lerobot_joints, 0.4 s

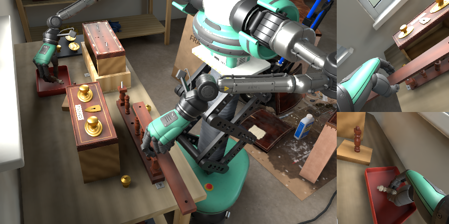R joints 88 55 -99 63 122 -43 -38, 619 -345 25, -6 9 -99, 85 52 0, 12, tips 15 32 125, 23 59 126, 7 60 126, -10 43 57, -22 42 51. L joints 127 78 -123 114 76 -50 30, 517 308 153, 0 -1 -100, -98 19 0, 29, tips 15 -24 124, 24 -68 125, 7 -68 126, -10 -43 56, -22 -42 51. Torso joints 237. Camera 838 775 773, -45 -61 -65, -83 55 6
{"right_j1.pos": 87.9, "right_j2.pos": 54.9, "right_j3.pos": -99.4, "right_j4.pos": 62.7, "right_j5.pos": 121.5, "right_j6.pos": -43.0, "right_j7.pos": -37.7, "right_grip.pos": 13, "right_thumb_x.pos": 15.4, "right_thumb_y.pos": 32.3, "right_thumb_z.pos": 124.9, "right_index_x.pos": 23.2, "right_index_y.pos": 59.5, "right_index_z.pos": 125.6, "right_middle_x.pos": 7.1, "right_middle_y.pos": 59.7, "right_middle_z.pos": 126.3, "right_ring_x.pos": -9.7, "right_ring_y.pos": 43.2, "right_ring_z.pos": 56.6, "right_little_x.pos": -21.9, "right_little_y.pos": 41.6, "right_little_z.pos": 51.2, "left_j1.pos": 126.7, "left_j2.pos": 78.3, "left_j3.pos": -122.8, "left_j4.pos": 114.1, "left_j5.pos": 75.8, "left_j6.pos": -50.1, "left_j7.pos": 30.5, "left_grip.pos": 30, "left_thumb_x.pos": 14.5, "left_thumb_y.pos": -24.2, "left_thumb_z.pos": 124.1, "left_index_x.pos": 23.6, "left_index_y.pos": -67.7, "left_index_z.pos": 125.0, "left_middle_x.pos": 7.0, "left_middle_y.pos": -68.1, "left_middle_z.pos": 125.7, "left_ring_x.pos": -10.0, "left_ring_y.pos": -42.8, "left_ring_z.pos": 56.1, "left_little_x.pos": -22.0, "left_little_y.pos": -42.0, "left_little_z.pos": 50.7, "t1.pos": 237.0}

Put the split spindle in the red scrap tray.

{"right_j1.pos": 89.8, "right_j2.pos": 56.5, "right_j3.pos": -103.2, "right_j4.pos": 68.7, "right_j5.pos": 112.9, "right_j6.pos": -36.3, "right_j7.pos": -31.8, "right_grip.pos": 13, "right_thumb_x.pos": 15.9, "right_thumb_y.pos": 31.3, "right_thumb_z.pos": 124.9, "right_index_x.pos": 22.8, "right_index_y.pos": 61.3, "right_index_z.pos": 125.6, "right_middle_x.pos": 6.8, "right_middle_y.pos": 62.1, "right_middle_z.pos": 126.1, "right_ring_x.pos": -9.7, "right_ring_y.pos": 42.2, "right_ring_z.pos": 57.7, "right_little_x.pos": -21.9, "right_little_y.pos": 41.6, "right_little_z.pos": 52.2, "left_j1.pos": 126.7, "left_j2.pos": 78.2, "left_j3.pos": -122.8, "left_j4.pos": 114.1, "left_j5.pos": 75.9, "left_j6.pos": -50.1, "left_j7.pos": 30.5, "left_grip.pos": 15, "left_thumb_x.pos": 16.3, "left_thumb_y.pos": -45.2, "left_thumb_z.pos": 118.2, "left_index_x.pos": 22.3, "left_index_y.pos": -58.5, "left_index_z.pos": 122.9, "left_middle_x.pos": 5.9, "left_middle_y.pos": -57.6, "left_middle_z.pos": 121.4, "left_ring_x.pos": -10.1, "left_ring_y.pos": -43.0, "left_ring_z.pos": 56.1, "left_little_x.pos": -21.6, "left_little_y.pos": -42.0, "left_little_z.pos": 50.5, "t1.pos": 237.0}
